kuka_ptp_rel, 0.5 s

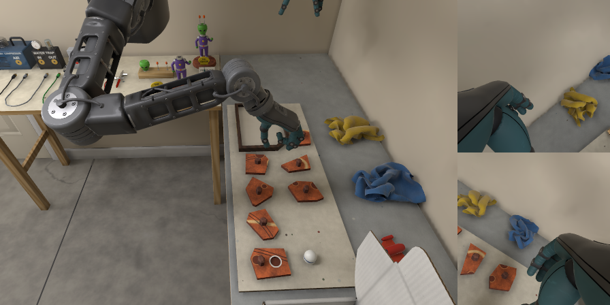R joints -24 64 27 119 61 -66 14, 457 -457 245, 0 0 -100, 100 6 0, 41, tips 15 18 124, 24 74 126, 6 74 125, -10 40 66. L joints 89 23 -74 105 57 -97 75, 532 3 412, 0 0 -100, -100 0 0, 96, tips 15 12 123, 21 -106 124, 4 -106 125, -13 -107 122. Torso joints 594. Base. Camera 362 -1014 762, -4 71 -71, 100 6 0

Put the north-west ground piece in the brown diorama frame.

R: PTP_REL {A1 26.03, A2 -6.47, A3 -34.76, A4 -20.23, A5 -7.05, A6 12.16, A7 -6.74}
R: GRIP(37.0)
R: SET_thumb({thumb_x 0.1, thumb_y 3.5, thumb_z -0.4})
R: SET_index({index_x 0.0, index_y -2.2, index_z -0.5})
R: SET_middle({middle_x 0.0, middle_y -0.5, middle_z -0.5})
